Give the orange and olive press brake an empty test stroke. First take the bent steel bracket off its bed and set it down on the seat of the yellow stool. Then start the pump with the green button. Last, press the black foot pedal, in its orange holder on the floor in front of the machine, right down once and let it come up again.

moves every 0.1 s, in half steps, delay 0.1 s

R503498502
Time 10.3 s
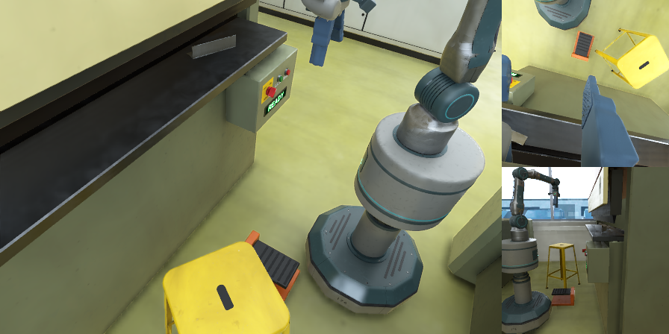C547 R548596418499600500448500415090e640530443

R500502512502500504500
R496508528507502511500
R494514551513504517500
R489520571517504525500
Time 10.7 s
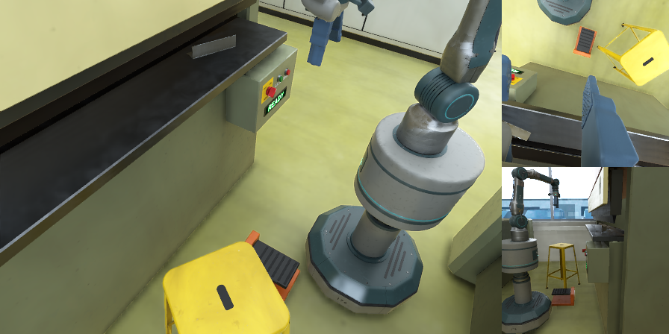C547 R547598421495600503447500415090e641530443

R485526588520504529500
R483528598523502531500
R482530604525500532500
R480532608527498531500
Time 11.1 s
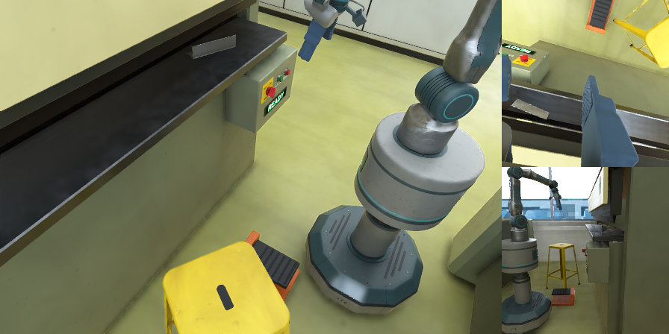C547 R543604440476595518445502416090e650529446

R480534610527496529500
R482534611525496528500
R482534611522494526500
R482532611521494523472
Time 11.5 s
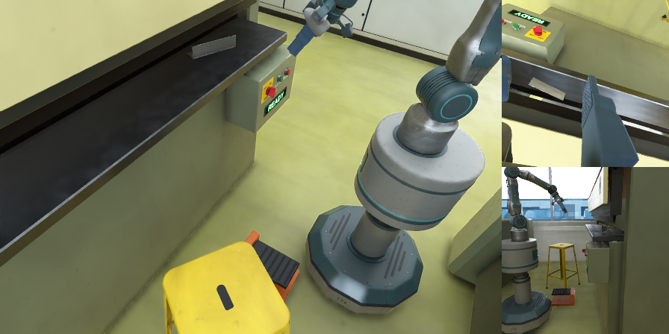C547 R539611462457584532447506415090e657529447

R482532611519494519500
R481534609516492515500
R482534607515492514500
R484534608510490514500
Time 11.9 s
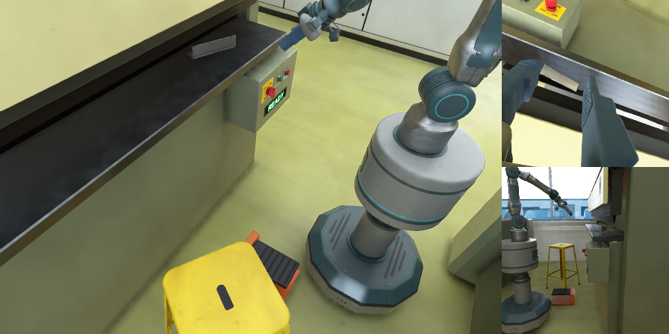C547 R535618482447575538451509414063e655529447

R484534608507490511500
R481534609505488510500
R484528589502490508500
R488516564501492506500
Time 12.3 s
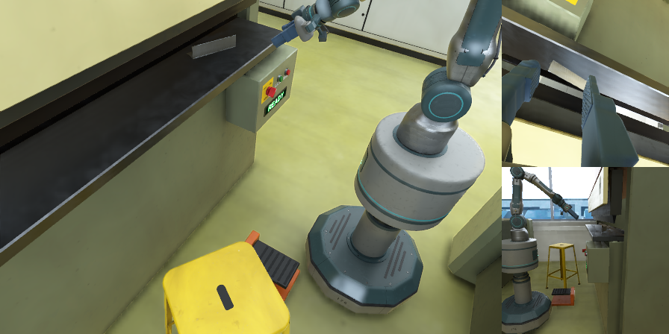C547 R531627507437568537458510410062e645529450

R491506544501494506500
R492506540500494504500
R492508540499494502500
R491510541499492502500
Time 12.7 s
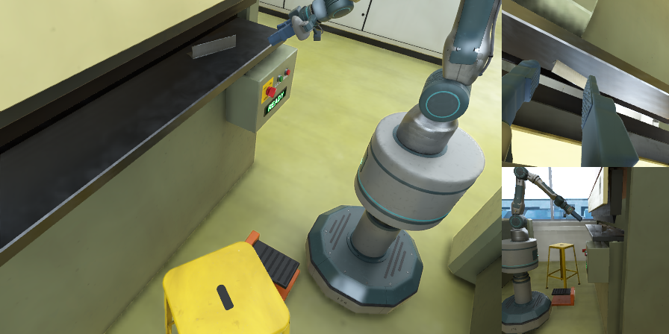C547 R529630516433566534462509408062e639531455

R481518561497486505500
R468528584495478508500
R458536597494472510500
R454534592494468510500
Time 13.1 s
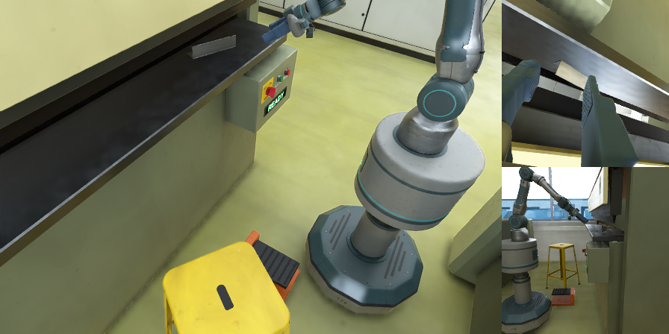C547 R523636531427564523474505404062e630534466

R450530580494466510500
R446528570495464511500
R444524555496464510500
R448520541500468507500
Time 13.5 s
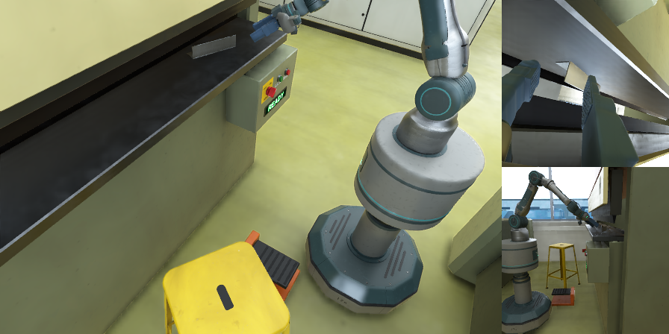C547 R513643547420560500499499400062e617545487

R458514526501476506500
R470508514502484504500
R485502505502492504500
hold
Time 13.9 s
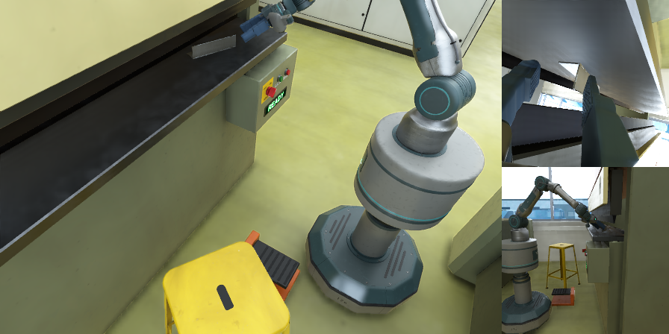C547 R505646553420558488515499401062e609556499

R499494497
R499496497500500500500
hold
hold
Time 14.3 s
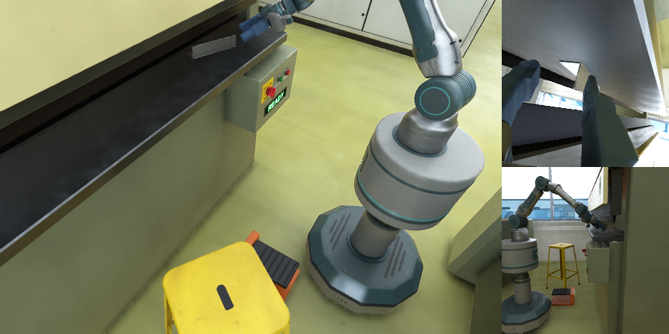C547 R505646553419557487516500401062e609557500

hold
hold
R500494496
R500492496
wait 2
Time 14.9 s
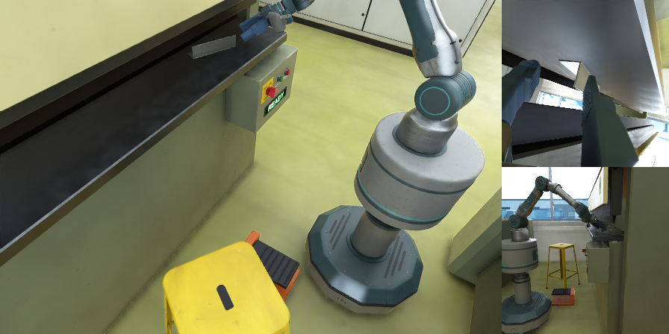C547 R504646553419557487516500401062e609557500

hold
R484506495
R469514492
R458516483
R460510477
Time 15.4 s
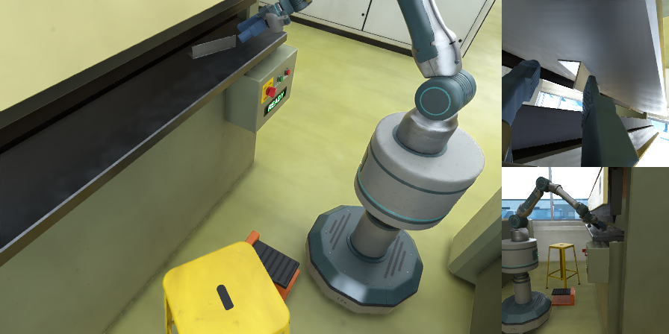C547 R501647552419557487516500401062e607558500

R462502471
R463502469
R464500468
R464500470
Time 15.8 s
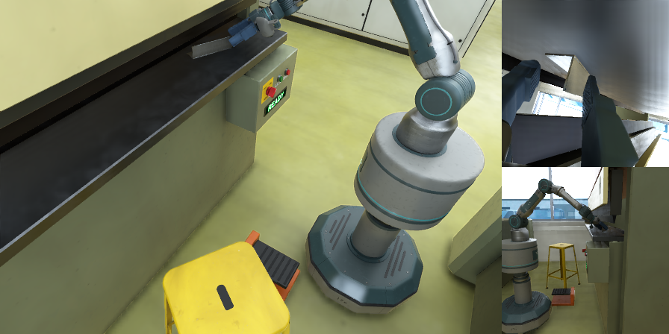C547 R494649548419557487516500401062e602560499

R464498470
R464500470
R469500471
R474500477502500501460
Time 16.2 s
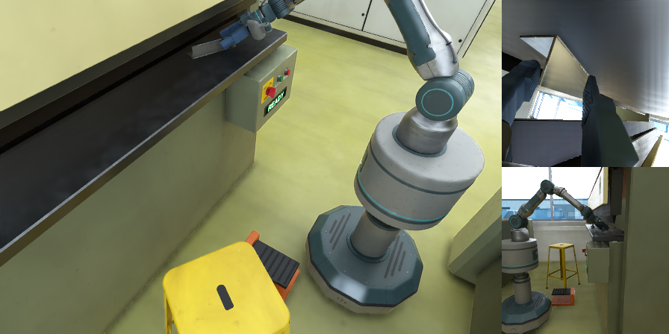C547 R485650541419557487516500401062e598562496

R492498490502500501460
R507498500500500500460
R516496505499500502460
R515496502499500502472
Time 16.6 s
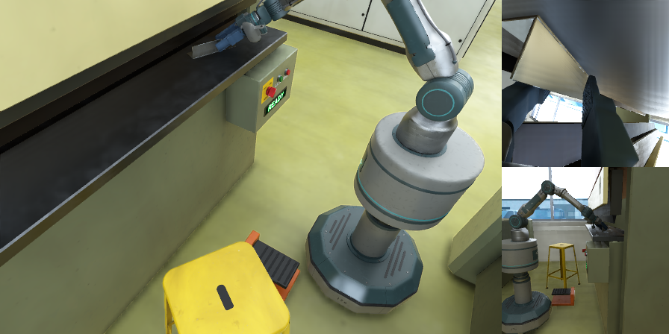C547 R482650539419557487516501401041e596562495

R509498501500500500500
hold
hold
hold
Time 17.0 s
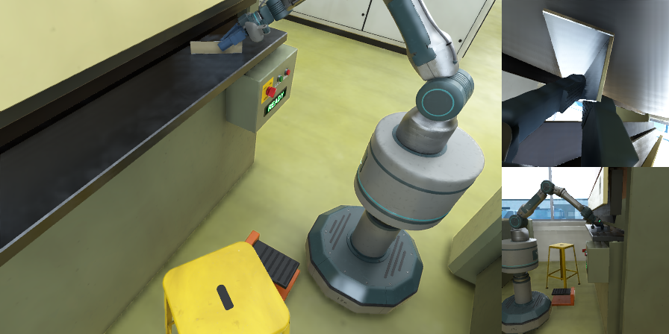C547 R484650540419557487516500401003e597562495

hold
hold
R515480488
R529466473
R548464450497500501500
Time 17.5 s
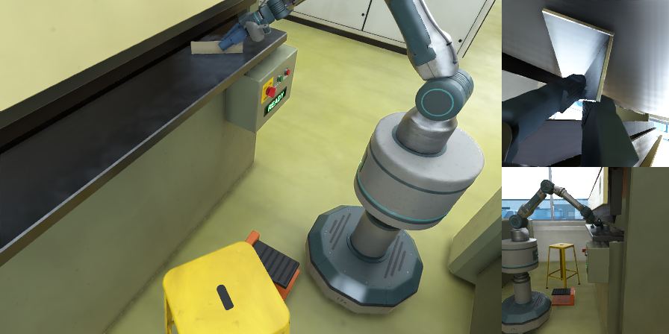C547 R485648538419557487516500401002e598561495

R562478428
R571488413496500500500
R575490408
R575492408498500499500
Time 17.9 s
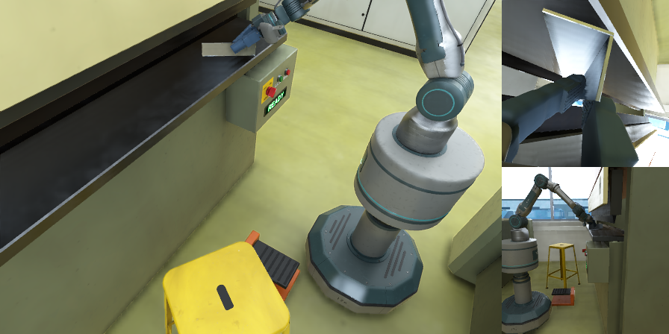C547 R498645523419557486515498401002e607550486

R575492408
R571494403
R566498399
R554504395500496500500
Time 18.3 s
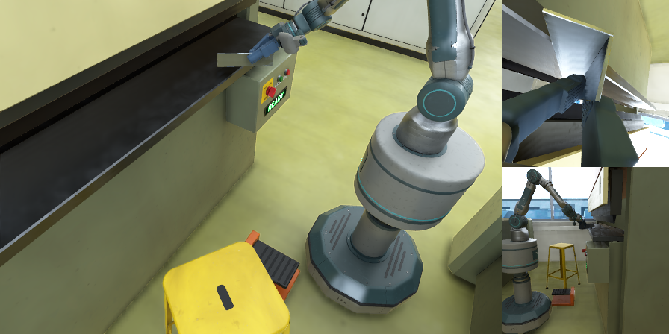C547 R513644504419557487515498401002e618540474

R545508391498494499500
R533514388498492499500
R522518386497492498500
R509524385496490500500
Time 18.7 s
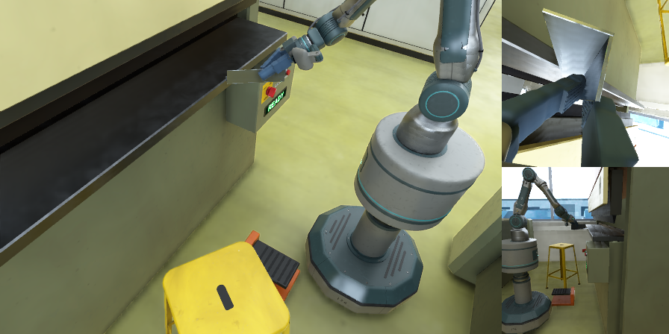C547 R520646485420557484517497402002e624535464

R500528384496488500500
R494530385497488498500
R491530386495488497500
R490530388497488498500
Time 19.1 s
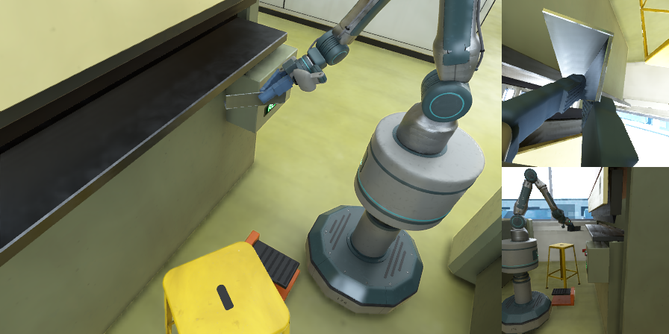C547 R520652461422558478524495403002e621535458

R490530388499488497500
R490530388499488497500
R490530388499486497500
R490530388500486500500
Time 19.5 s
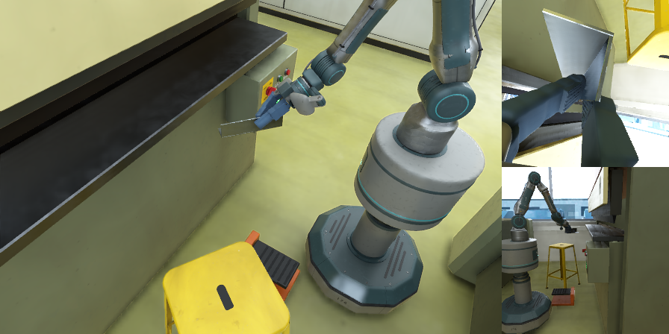C547 R517660434426560470532493406002e613538451

R490530388500488500500
R492530389502490501500
R491528390502490501500
R489528389502490501500
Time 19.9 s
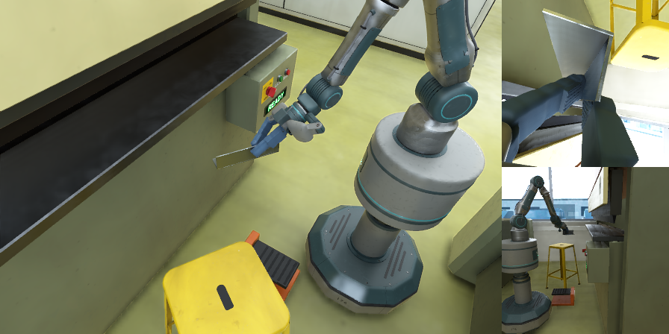C547 R515667411429561465540494408002e605542441

R489528389502490501500
R489528389502492504500
R489528389502492504500
R489530389502494504500
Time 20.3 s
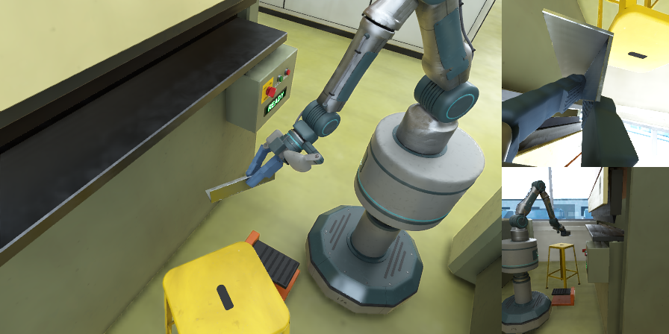C547 R512674387430561462545496411002e598548428

R489528389502494504500
R491528390501494506500
R490528392
R490530392498498506500
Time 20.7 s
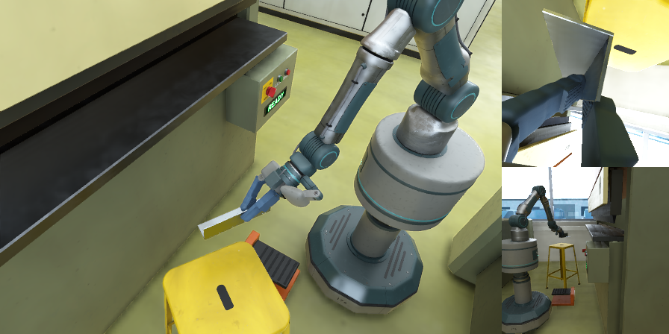C547 R509681364430560461548499412002e593556413

R488530391
R489536394498500506500
R489540397497502505500
R492548408498504503500
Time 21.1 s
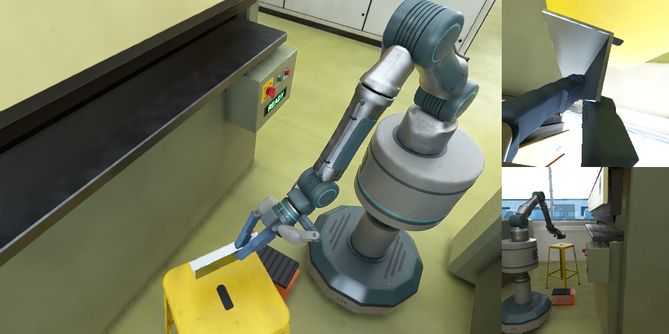C547 R506687344429558461548500413002e591567398

R492552422499504502500
R494548449500504500500
R498538473
R501518491500502500500
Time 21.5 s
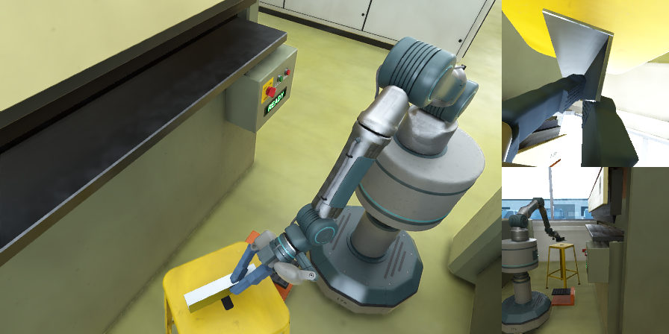C547 R505699328427557463546500411002e589581386

hold
hold
hold
hold
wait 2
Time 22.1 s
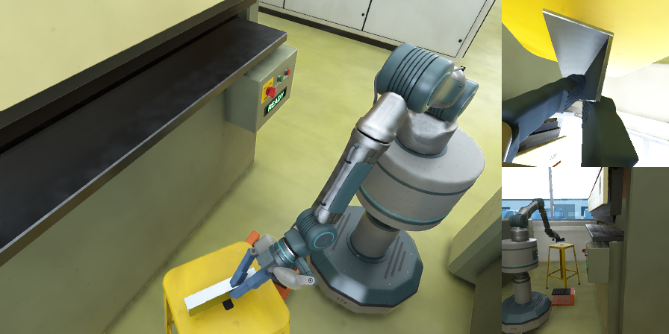C547 R504702326427558463545500411002e589583385

R502496504
hold
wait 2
R502510501
R502526501
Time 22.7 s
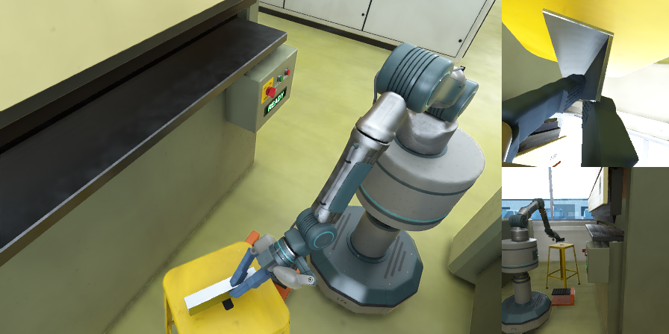C547 R504702327427558463545500411002e589583385

R502538501
R502536501499500502500
R502530501
R502520501
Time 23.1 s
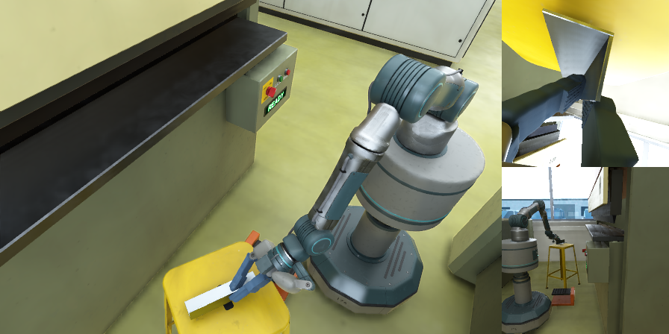C547 R504709327427557463545500411002e586589383

R502512501
R502510501500500500524
hold
hold
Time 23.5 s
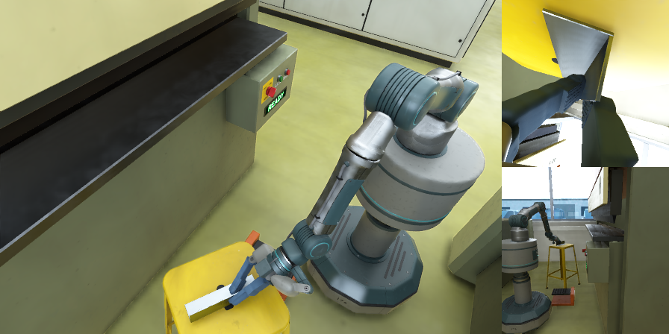C547 R504713327427557463545500411002e585592382

hold
hold
hold
hold
hold
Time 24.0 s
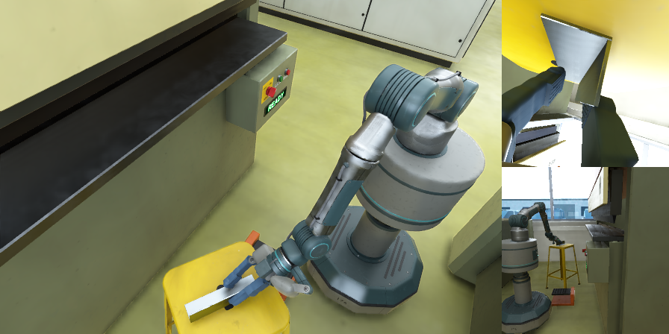C547 R504714327427557463545500411030e585593382

R511476502
R520452506
R528430508
R530426516
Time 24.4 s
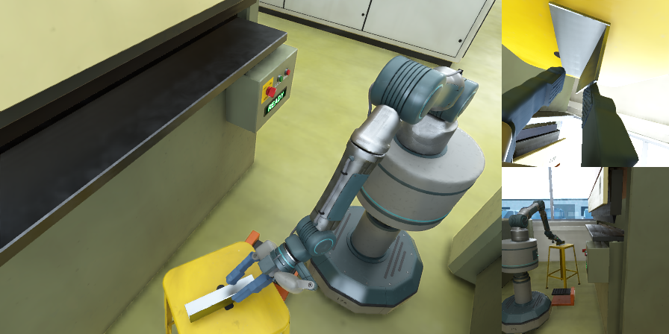C547 R507708327427557463545500411030e587589383

R528438546503502502500
R523458580506504502500
R518480606506504502500
R513492615504504500500
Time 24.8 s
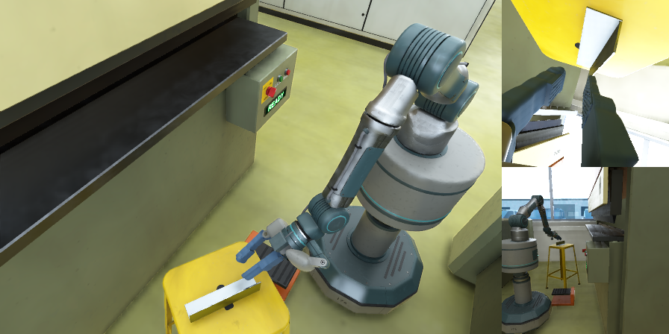C547 R512697339426558466544502410030e591575388

R513500619504506500500
R513498619503508499470
R515498618503508499500
R515498618503508499500
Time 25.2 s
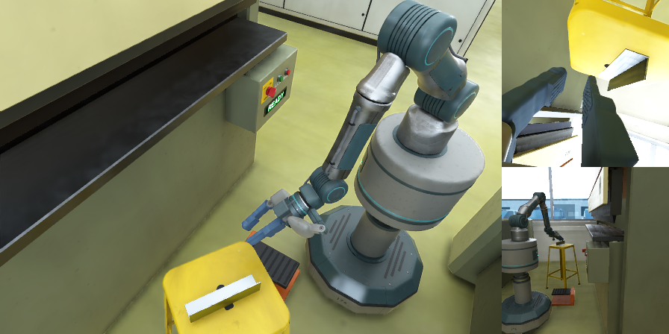C547 R514697363425559470540504408020e589569399

R515498616503510499500
R516498617501512498500
R516498617498512499500
R518498618498512499500
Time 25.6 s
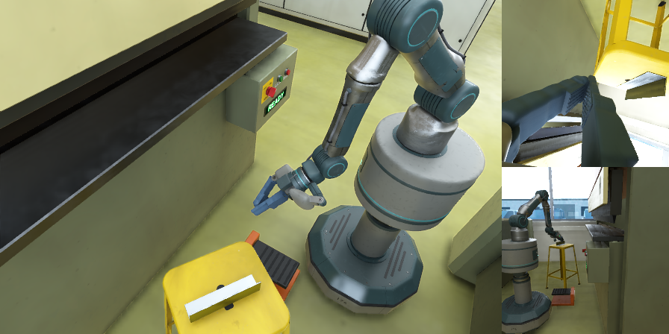C547 R518697388424560475534505406000e585565410

R518500618499514497500
R519498616499514497500
R519498616498516499500
R521498617498518499500
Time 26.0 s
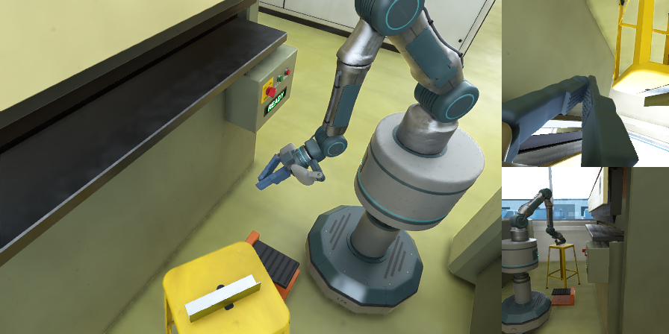C547 R521697412423561481525503403000e581564424

R522498615498518499500
R524498616498518499500
R524498616498520499500
R526498616500520500500
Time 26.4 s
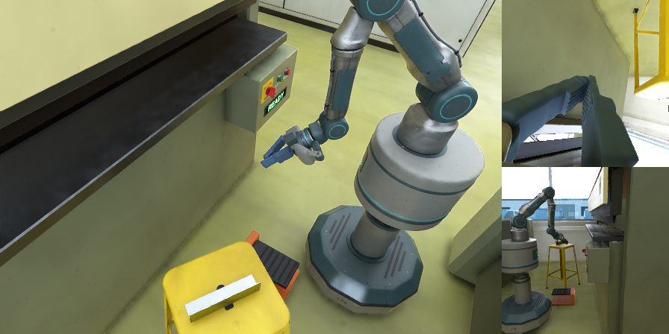C547 R526697436421561490513501401000e578563440

R527498614500520500500
R529500615500522500500
R529498615500522500500
R531498616500522500500
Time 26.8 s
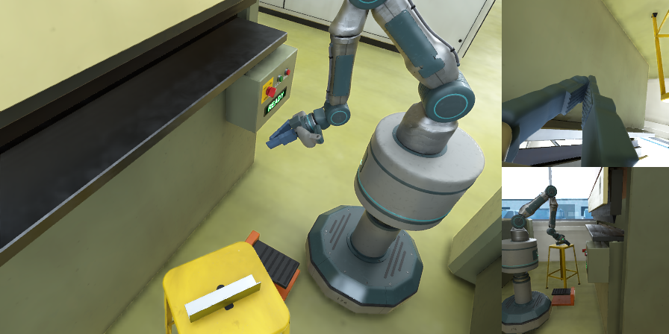C547 R531697460421561501498500400000e579563458

R532498615499522502500
R535498614499522502500
R536498612499522502500
R537496613499522502500
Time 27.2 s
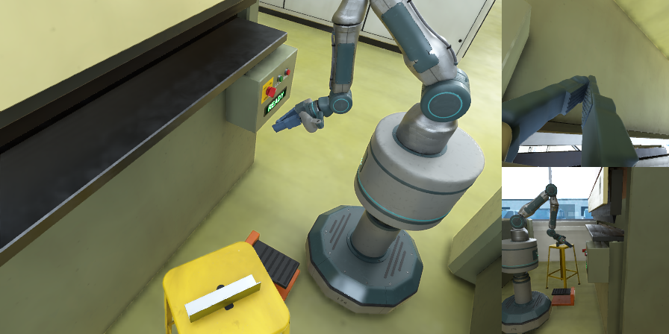C547 R538697485422561513484499401000e583564476

R538498612499522502500
R540498613499522502500
R541498611501522503500
R544498610502520501500
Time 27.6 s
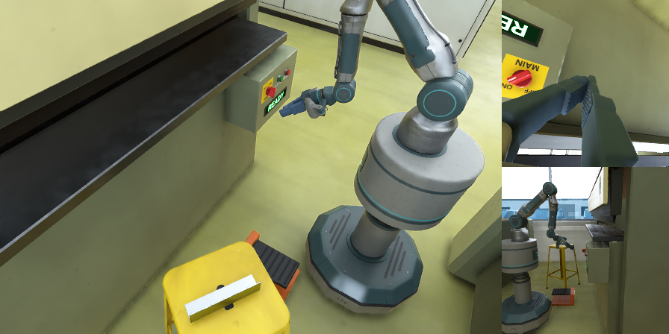C547 R546697508423560523469497405000e593564493

R545498609502518501500
R546498607502518501500
R548498608502518501500
R547498605503516502500
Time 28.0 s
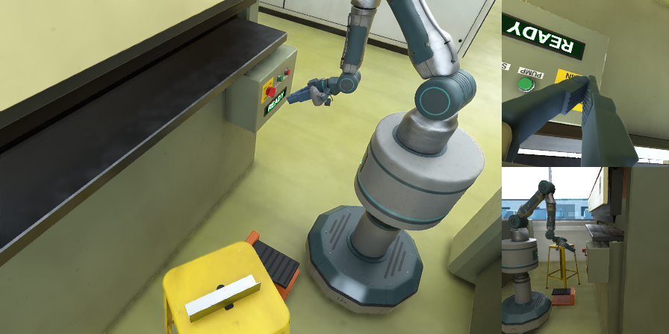C547 R555697528426559532458498409000e604565506

R540498601504514500500
R529498594504512500500
R511496573503510499500
R496496547503506499500
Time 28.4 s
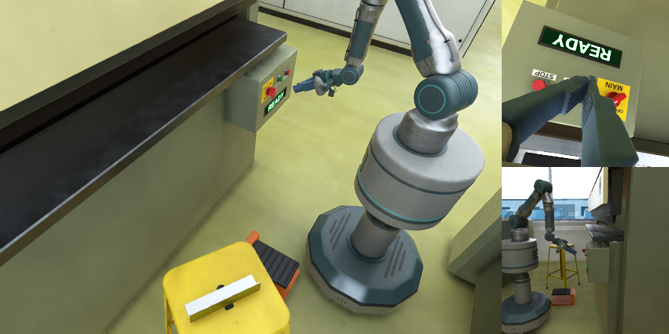C547 R564698552429557541449499414000e614566515

R491496522
hold
R501496498
hold
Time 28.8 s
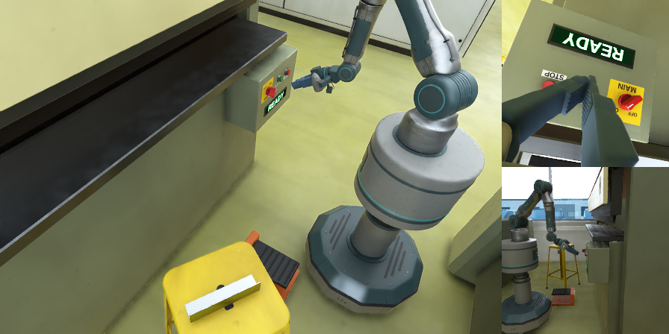C547 R562697557430557543448500415000e615567516

hold
hold
R499498497
R499498494
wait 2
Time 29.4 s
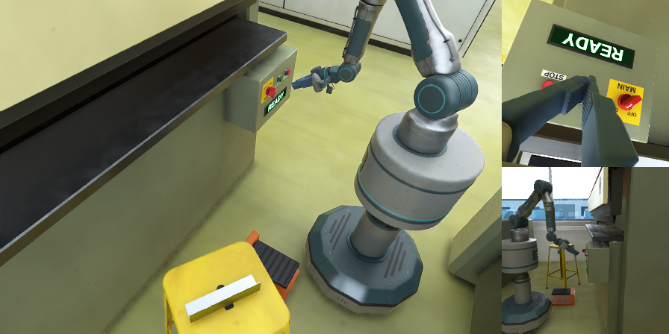C547 R562698556430557543448500415000e615567516

hold
R484496507
R469496516
R458498521
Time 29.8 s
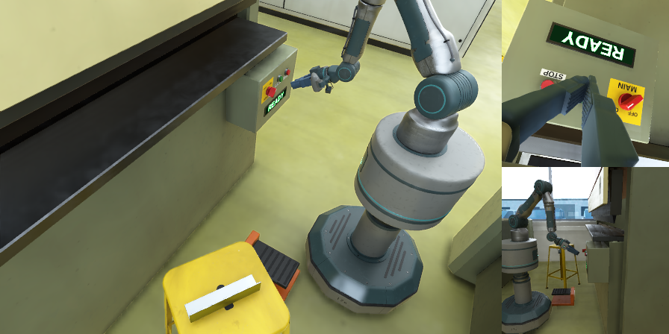C547 R560697557430557543448500415000e614567515

R458498521
R465498518
R473496513
R481496512
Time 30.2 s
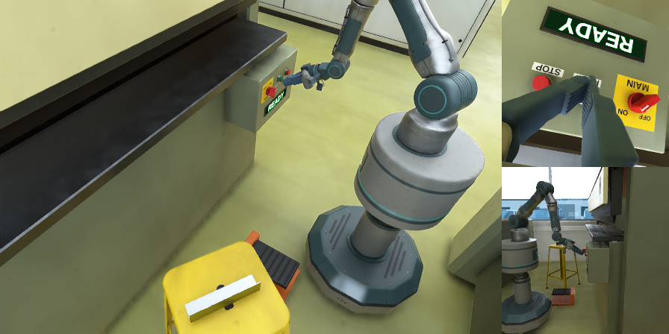C547 R552698562430557543448500415000e611568514

R482496510500500500500
R482496510
hold
hold
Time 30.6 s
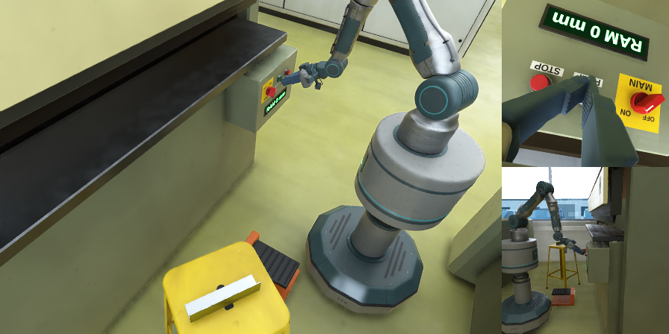C547 R551698562431558542448500415000e610568514

R505496496
R526498481
R548502462500498500500
R565512437496498495500
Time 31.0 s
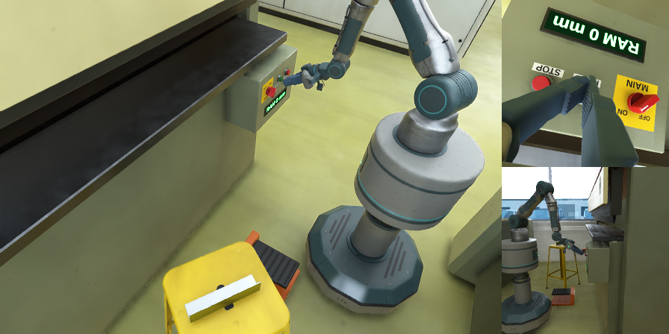C547 R554698560430558543448500415000e611568514

R554530418491498492500
R530550408487496487500
R510564402485492483500
R501568401481490481500
